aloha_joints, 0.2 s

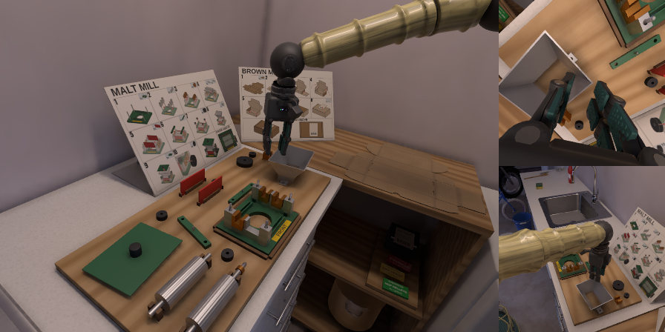R joints 137 40 32 96 -55 -67 83, 777 -338 1039, 0 0 -100, 79 61 0, 33. Torso joints 611. Base. Camera 519 312 1363, 40 -77 -50, -86 -50 9
[2.387, 0.701, 0.562, 1.671, -0.967, -1.178, 1.450, 0.29, 0.611, 0.000, 0.000, 0.000]

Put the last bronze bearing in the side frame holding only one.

[2.372, 0.689, 0.513, 1.574, -0.931, -1.182, 1.606, 0.29, 0.610, 0.000, 0.000, 0.000]
